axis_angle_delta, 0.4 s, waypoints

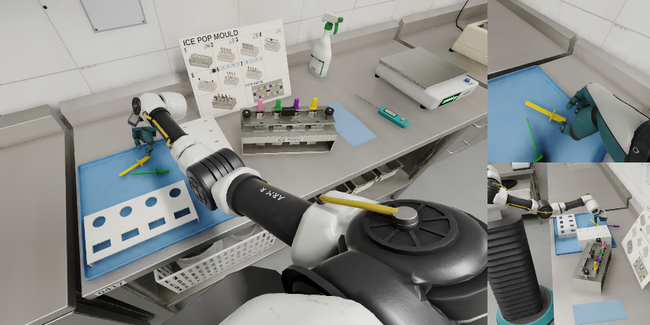R 679 -78 956, -10 34 -93, 96 29 0, 16, tips 15 25 125, 15 69 126, 6 43 75, -10 41 66, -22 39 60. Base. Head -35 52. Camera 55 -46 1553, 50 -36 -79, -58 -81 0

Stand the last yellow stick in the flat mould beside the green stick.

position: -0.3 1.3 -4.1; rotation: -0.79 0.10 -0.60 0.7; gripper: 1.6; thumb: 0.0 0.0 0.0; index: 0.0 0.0 0.0; middle: 0.0 0.0 0.0; ring: 0.0 0.0 0.0; little: 0.0 0.0 -0.1
base: 0.0 0.0 0.0
head: 0.1 -0.2
